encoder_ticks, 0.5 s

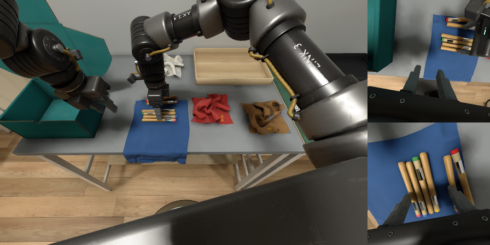R joints 106 -2 -119 83 -63 22 98, 537 -21 34, -4 0 -100, 97 -23 -4, 80. L joints 118 30 -104 123 -66 10 -11, 471 138 154, 16 -20 -97, -30 -94 14, 34. Torso joints 629. Base. Head -14 55. Camera 120 -17 514, 56 -14 -82, -24 -97 0
3255,2027,699,2987,1331,2296,3167,80,3386,2389,866,3452,1298,2162,1920,34,629,0,0,2048,1889,2674

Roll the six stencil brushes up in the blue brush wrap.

3264,2025,724,3045,1322,2257,3222,80,3386,2389,866,3452,1298,2162,1920,34,629,0,0,2048,1889,2674
